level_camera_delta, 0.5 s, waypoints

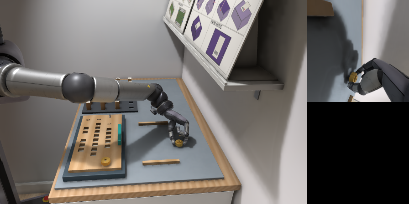R 106 526 699, -1 74 -68, 100 0 -2, 13, tips 13 21 104, 12 56 106, 6 37 59, -8 34 52. Base. Camera 552, 1 47 88, 100 -3 0

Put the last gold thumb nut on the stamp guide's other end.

R498492517552498500487t500508499i501493498m500500496r500501497 B500500500
